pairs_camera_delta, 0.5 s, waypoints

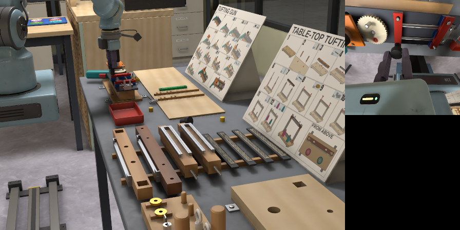R -203 -176 1603, 5 94 33, 52 26 -81, 25. Base. Camera 1218, -4 -94 -33

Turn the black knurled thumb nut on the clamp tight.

position x=+2 y=+1 z=-1 rotation rx=-0.2 ry=-4.9 rz=-1.7 grip=+15 | base forward=+0 left=+0 turn_left=+0.0
